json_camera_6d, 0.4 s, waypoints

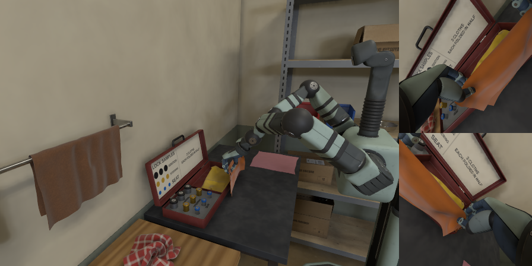R 217 116 1224, -1 95 32, -91 -14 39, 0, tips 17 38 101, 17 51 105, 4 36 104, -11 38 102. L 137 168 1071, -1 95 31, 91 14 -40, 0, tips 15 -32 103, 17 -44 104, 6 -41 106, -11 -38 102. Base. Camera 616, -2 -95 -30
{"right": {"position": [0.217, 0.116, 1.224], "rotation": [-0.419, 0.283, -0.863, -0.908, -0.142, 0.395], "gripper": 0.000, "thumb": [0.017, 0.038, 0.101], "index": [0.017, 0.051, 0.105], "middle": [0.004, 0.036, 0.104], "ring": [-0.011, 0.038, 0.102]}, "left": {"position": [0.137, 0.168, 1.071], "rotation": [0.424, -0.277, 0.862, 0.906, 0.138, -0.401], "gripper": 0.000, "thumb": [0.015, -0.032, 0.103], "index": [0.017, -0.044, 0.104], "middle": [0.006, -0.041, 0.106], "ring": [-0.011, -0.038, 0.102]}, "base": [0.000, 0.000, 0.000]}

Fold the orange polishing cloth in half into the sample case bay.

{"right": {"position": [0.190, 0.130, 1.243], "rotation": [-0.420, 0.283, -0.862, -0.907, -0.155, 0.391], "gripper": 0.000, "thumb": [0.016, 0.055, 0.092], "index": [0.017, 0.039, 0.100], "middle": [0.004, 0.030, 0.101], "ring": [-0.011, 0.038, 0.102]}, "left": {"position": [0.110, 0.181, 1.091], "rotation": [0.424, -0.280, 0.861, 0.905, 0.154, -0.396], "gripper": 0.000, "thumb": [0.015, -0.049, 0.096], "index": [0.017, -0.034, 0.100], "middle": [0.004, -0.033, 0.102], "ring": [-0.011, -0.038, 0.102]}, "base": [0.000, 0.000, 0.000]}
